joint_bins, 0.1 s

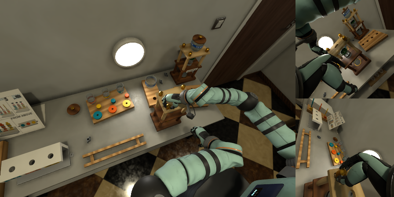R joints 81 33 -47 91 88 -101 71, 557 -13 351, 0 0 -100, 90 43 0, 16, tips 12 23 104, 20 51 105, 6 53 105. L joints 111 39 -82 128 97 -97 132, 364 -25 334, 0 0 -100, -97 25 0, 40, tips 12 -3 105, 12 -75 105, 6 -36 62. Torso joints 287. Base. Camera 390 287 965, 37 -34 -87, -58 -81 7

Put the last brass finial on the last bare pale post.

126 128 127 129 126 129 128 3 128 128 128 128 128 128 128 128 128 128 128 128 128 128 128 128 126 128 128 128 128 128 128 128 128 128 128 128 128 128
